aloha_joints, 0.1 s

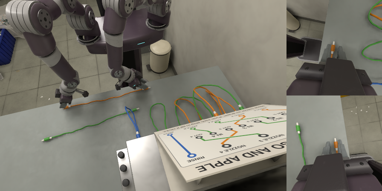R joints 22 35 31 117 63 -36 5, 312 -419 909, 0 -57 -82, -100 -1 0, 25. L joints -48 49 16 102 147 -46 -12, 313 39 906, 0 58 -82, 100 0 0, 25. Torso joints 782. Base. Camera 780 -62 1625, -48 9 -87, 25 97 -4
[-0.833, 0.855, 0.281, 1.775, 2.566, -0.798, -0.214, 0.27, 0.386, 0.619, 0.545, 2.039, 1.096, -0.637, 0.094, 0.27, 0.782, 0.000, 0.000, 0.000]

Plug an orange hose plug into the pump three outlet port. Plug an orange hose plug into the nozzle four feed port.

[-0.833, 0.873, 0.289, 1.765, 2.557, -0.785, -0.202, 0.27, 0.383, 0.640, 0.561, 2.019, 1.079, -0.644, 0.119, 0.27, 0.782, 0.000, 0.000, 0.000]
